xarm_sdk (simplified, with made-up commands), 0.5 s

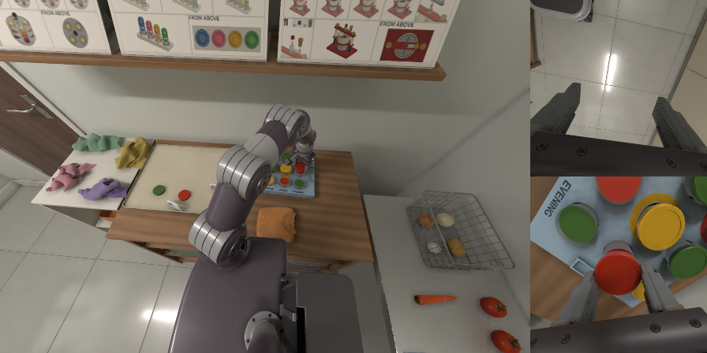R -193 -622 101, -9 -12 -99, 79 -61 0, 55. L 321 432 192, 0 0 -100, 0 100 0, 94. Base. Head -86 57. Camera -56 -70 844, 4 -54 -84, -100 -7 0
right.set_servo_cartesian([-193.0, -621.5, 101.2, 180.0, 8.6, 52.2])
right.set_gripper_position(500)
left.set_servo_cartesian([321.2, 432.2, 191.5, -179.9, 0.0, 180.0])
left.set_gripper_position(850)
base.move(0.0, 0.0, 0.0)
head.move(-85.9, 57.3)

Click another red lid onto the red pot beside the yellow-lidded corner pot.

right.set_servo_cartesian([-194.9, -625.1, 74.6, 180.0, 8.7, 52.2])
right.set_gripper_position(393)
left.set_servo_cartesian([321.0, 431.7, 191.8, -180.0, -0.1, 180.0])
head.move(-85.8, 57.3)
